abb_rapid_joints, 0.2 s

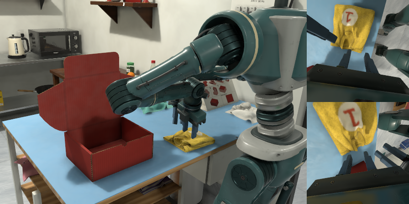R joints 53 13 -77 84 -97 77 -23, 355 74 92, -35 39 -85, -93 -2 37, 36. L joints 47 49 -93 138 32 -76 0, 258 108 89, 20 -21 -96, -98 3 -21, 40. Torso joints 489. Base. Camera -428 869 570, 72 -60 -33, -63 -78 3
T_ROB_R: MoveAbsJ [52.7,12.7,-76.6,84.4,-97.4,76.7,-22.8], vmax, fine, tool0;
T_ROB_R: g_MoveTo 35.9;
T_ROB_L: MoveAbsJ [46.7,49.1,-93.4,138.4,31.7,-76.2,-0.1], vmax, fine, tool0;
T_ROB_L: g_MoveTo 39.8;
Set_torso [489.3];
Set_base [0.0,0.0,0.0];

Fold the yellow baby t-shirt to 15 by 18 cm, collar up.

T_ROB_R: MoveAbsJ [53.2,9.3,-76.7,79.2,-95.6,78.3,-24.2], vmax, fine, tool0;
T_ROB_L: MoveAbsJ [44.9,47.1,-94.7,138.3,26.9,-77.7,1.8], vmax, fine, tool0;
Set_base [-0.1,0.0,0.0];
